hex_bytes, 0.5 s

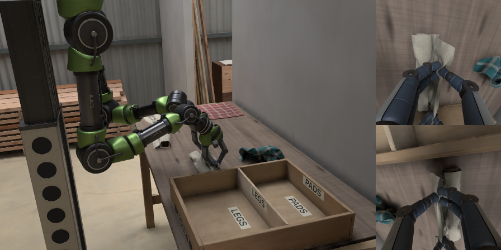R 84 603 1194, 17 98 4, -95 18 -24, 0, tips 0 -8 143, 12 6 145, -12 7 145. L 45 602 1345, 17 98 4, 95 -17 26, 0, tips 0 9 146, 12 -3 147, -12 -4 147. Base. Camera 685, -2 35 94, 100 4 0

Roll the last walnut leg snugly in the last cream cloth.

7FE8FC81095B803801FFF8008008008008008008008008008146D780B6A7800800FFF800800800800800800800800800800800800
